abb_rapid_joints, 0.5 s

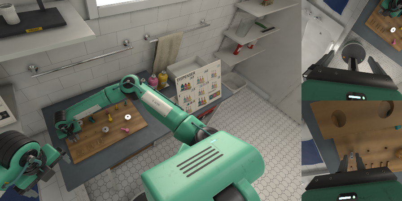R joints 90 14 -114 69 -81 68 -102, 686 -62 44, 0 0 -100, -41 -91 0, 25. L joints 111 38 -85 117 -67 99 -99, 454 123 371, 0 0 -100, 0 -100 0, 110. Torso joints 600. Base. Camera 149 98 957, 29 -56 -78, -84 -54 8
T_ROB_R: MoveAbsJ [90.1,13.8,-113.9,69.3,-81.0,67.7,-102.4], vmax, fine, tool0;
T_ROB_R: g_MoveTo 24.8;
T_ROB_L: MoveAbsJ [111.0,37.9,-84.6,116.7,-66.8,98.5,-98.7], vmax, fine, tool0;
T_ROB_L: g_MoveTo 110.0;
Set_torso [599.6];
Set_base [0.0,0.0,0.0];

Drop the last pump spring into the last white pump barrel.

T_ROB_R: MoveAbsJ [91.1,13.5,-115.3,69.3,-79.6,66.9,-102.6], vmax, fine, tool0;
T_ROB_L: MoveAbsJ [111.4,37.8,-84.4,116.4,-66.4,98.8,-98.8], vmax, fine, tool0;
Set_torso [595.4];
Set_base [-0.1,-0.1,0.0];
